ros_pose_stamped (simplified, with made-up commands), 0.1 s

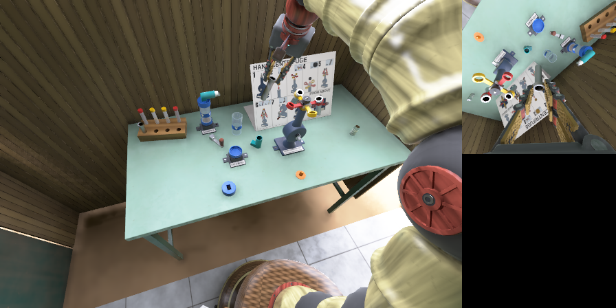R 637 199 354, 35 14 -93, 20 95 22, 26. Base. Camera 47 209 714, 57 13 -81, 22 -98 0
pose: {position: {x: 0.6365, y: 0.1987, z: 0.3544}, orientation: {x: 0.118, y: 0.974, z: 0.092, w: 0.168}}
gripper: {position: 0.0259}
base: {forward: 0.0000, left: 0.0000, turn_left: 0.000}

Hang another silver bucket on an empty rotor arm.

pose: {position: {x: 0.6440, y: 0.1457, z: 0.3663}, orientation: {x: 0.149, y: 0.972, z: 0.090, w: 0.160}}
gripper: {position: 0.0202}
